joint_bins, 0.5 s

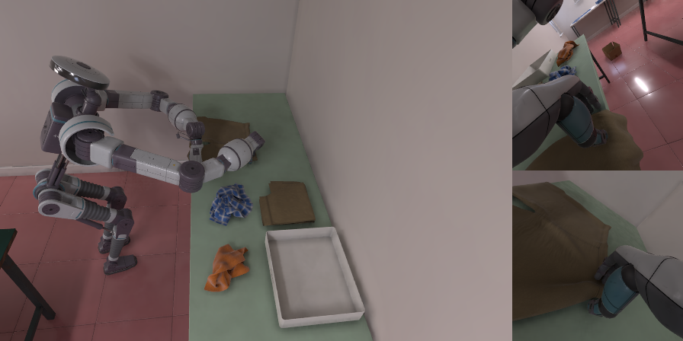R joints 108 43 -80 68 104 -57 -43, 908 -250 22, 0 0 -100, 51 86 0, 51, tips 21 22 153, 30 93 154, 5 93 154. L joints 101 15 -80 101 85 -64 -25, 558 -237 21, -1 0 -100, 27 96 0, 52, tips 21 -22 153, 30 -94 155, 6 -95 154. Torso joints 351. Base. Camera 137 -1584 1371, 38 62 -69, 88 -47 6

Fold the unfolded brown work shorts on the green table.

128 127 128 127 128 128 128 94 128 132 128 128 125 128 129 126 128 128 129 128 129 128 128 128 92 128 124 128 128 133 128 128 132 128 128 128 128 128
